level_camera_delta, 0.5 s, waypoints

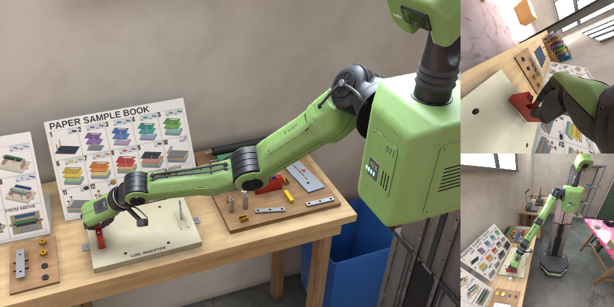R -377 977 1028, -21 86 47, -94 -5 -34, 2, tips 15 35 124, 16 59 125, 7 45 62, -10 43 56. Base. Camera 1052, -1 58 81, 100 1 0

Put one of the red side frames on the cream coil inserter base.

R500501501499501499498t503529487i506471486m500499500r500500500 B500500500
